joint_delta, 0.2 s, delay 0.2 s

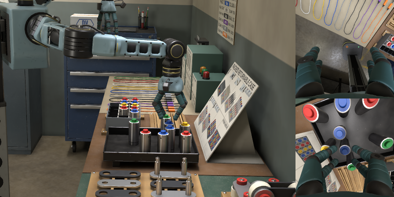R joints 60 90 -65 86 -89 85 36, 400 -561 141, 0 1 -100, -76 65 1, 32, tips 19 -24 131, 19 24 131, -19 24 131, -19 -24 131. L joints 124 41 -104 96 -64 97 -37, 465 173 337, 0 0 -100, 0 -100 0, 112, tips 19 66 131, 19 -66 131, -19 -66 131, -19 66 131. Torso joints 702. Base. Camera -364 -1911 603, 43 86 -26, 90 -44 3

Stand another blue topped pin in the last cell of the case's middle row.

R477494482495499456503489t500505500i500494500m500496500r500505500 L500499500499500500500500 B500500500
